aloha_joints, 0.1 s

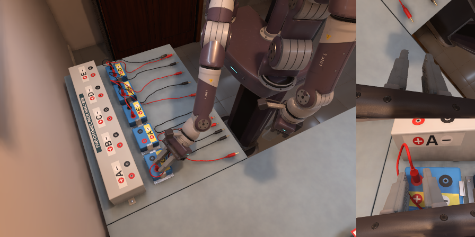R joints -53 63 36 44 -106 34 -44, 532 234 65, 80 17 -57, 21 -98 0, 25. L joints 62 -7 32 136 -158 -24 -134, 177 336 199, 11 -14 -98, -77 -64 1, 25. Torso joints 795. Base. Camera 613 550 870, -24 -49 -84, -90 43 0
[1.087, -0.123, 0.562, 2.376, -2.751, -0.427, -2.331, 0.27, -0.919, 1.107, 0.628, 0.765, -1.853, 0.590, -0.774, 0.27, 0.795, 0.000, 0.000, 0.000]

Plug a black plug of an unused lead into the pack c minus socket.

[1.088, -0.124, 0.563, 2.376, -2.750, -0.426, -2.334, 0.27, -0.927, 1.056, 0.666, 0.794, -1.867, 0.599, -0.749, 0.27, 0.796, 0.000, 0.000, 0.000]
